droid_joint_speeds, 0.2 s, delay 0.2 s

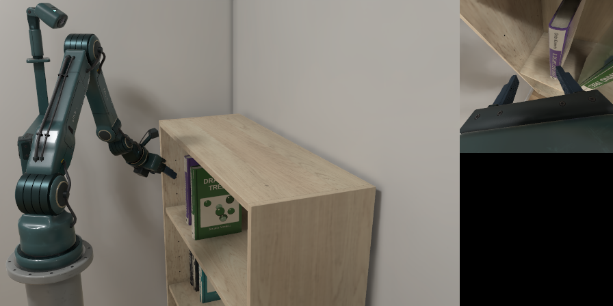R joints -60 38 120 22 -26 26, 352 429 919, 64 46 -61, 58 -81 0, 76. Camera 25 -1016 1438, 34 89 -30, 93 -36 0

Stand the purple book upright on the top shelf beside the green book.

done
